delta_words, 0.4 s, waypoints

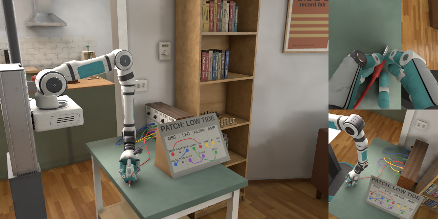R -180 709 1249, 6 70 -71, -97 22 13, 21, tips 0 -14 147, 15 -5 147, 9 13 147, -13 20 146, -23 -9 146. Base. Camera 735, 0 27 96, 100 1 0

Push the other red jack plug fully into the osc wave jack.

R down 4 tipaway 0 close 1t500498500i500500500m500499500r501496501l504502501 B500500500
